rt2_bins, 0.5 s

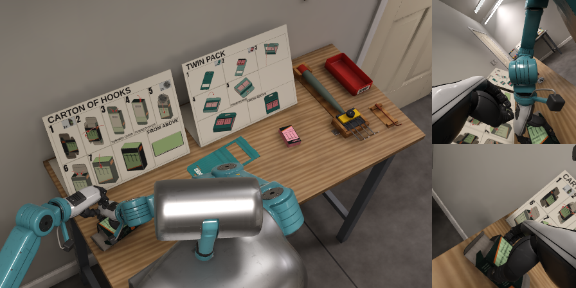R 438 -12 38, -2 1 -100, 100 8 -2, 57, tips 15 10 125, 21 81 125, 4 81 125. L 416 30 217, 6 -39 -92, -15 91 -40, 7, tips 16 -36 124, 21 -58 125, 4 -58 125. Base. Camera -318 417 1567, 42 -45 -79, -65 -76 9

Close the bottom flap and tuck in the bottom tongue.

0 129 128 120 128 128 128 145 127 129 128 128 128 128 128 128 128 128 128 128 128 128 128 236 128 128 128 128 128 128 128 128 128 128 128 128
